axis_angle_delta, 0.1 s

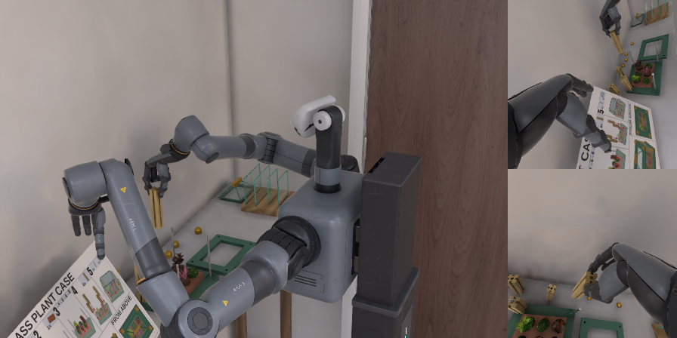R 556 40 283, 4 20 -98, 98 -21 0, 8, tips 16 29 123, 25 62 124, 6 45 63, -14 43 56. L 450 400 332, 1 -1 -100, -76 64 -1, 96, tips 17 13 122, 29 -106 123, 6 -107 125, -18 -107 121. Camera -451 1290 1015, 44 -81 -39, -88 -47 -3

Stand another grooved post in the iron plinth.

right position: -2.1 -1.9 0.9; rotation: -0.33 0.81 0.49 1.2; gripper: 0.0; thumb: 0.3 1.4 -0.4; index: -0.1 -1.3 -0.5; middle: 0.0 0.0 0.0; ring: 0.0 0.0 0.0
left position: 0.0 0.0 0.0
